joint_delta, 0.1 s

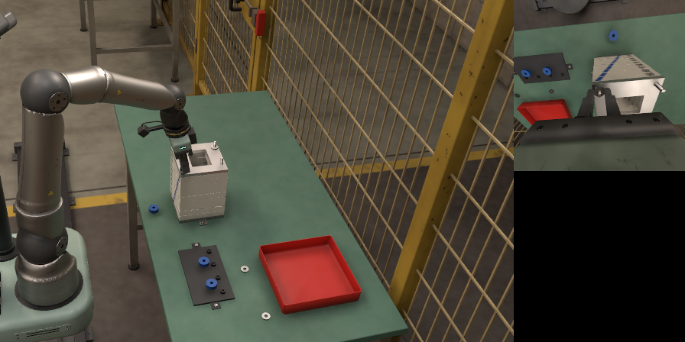R joints -54 4 -25 115 -4 52 31, 425 197 204, 19 0 -98, 0 100 0, 19. Torso joints 485. Base. Camera 104 -1162 1281, 29 74 -61, 95 -30 10

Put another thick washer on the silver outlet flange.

R501504501508502489499481 B500500500
